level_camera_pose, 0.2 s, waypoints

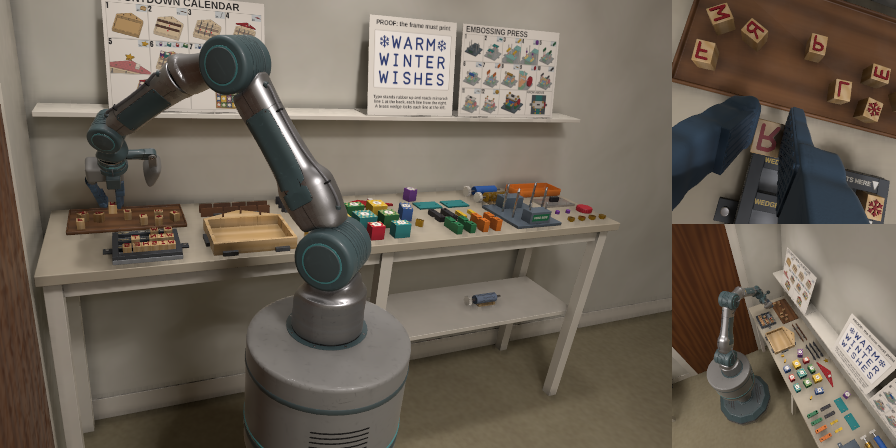R -528 509 1254, -18 87 47, 93 0 36, 19. Base. Camera 609, 3 38 92, 100 -9 0
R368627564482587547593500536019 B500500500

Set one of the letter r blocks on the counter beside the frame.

R363634554482587546593500537015
